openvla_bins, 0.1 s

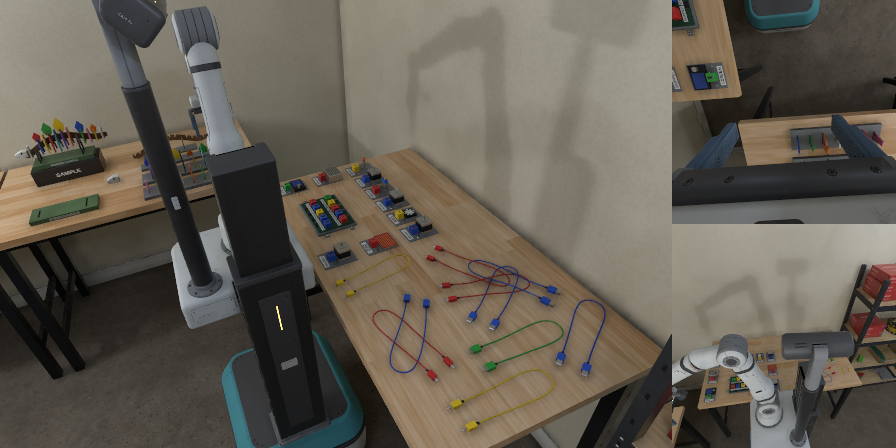R -415 -327 1526, 8 80 60, -92 29 -27, 110. Base. Camera 910, -7 -80 -60

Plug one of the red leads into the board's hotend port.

131 130 128 128 124 125 255 128 128 128
